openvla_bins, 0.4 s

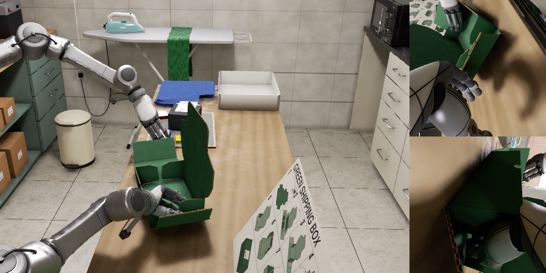R -63 220 1289, 81 42 42, -23 -42 88, 0, tips 17 44 134, 23 57 136, 6 56 135, -11 56 131. L -166 -6 1605, 42 65 63, -34 -53 77, 61, tips 12 -12 134, 24 -91 136, 6 -88 136, -11 -89 131. Base. Camera 792, 1 -90 -44

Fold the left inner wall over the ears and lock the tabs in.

128 128 128 128 128 128 1 128 128 128 128 128 128 128 128 128 128 128 128 139 124 84 128 128 128 37 131 98 122 127 140 127 128 137 126 128 128 128 128 128 128
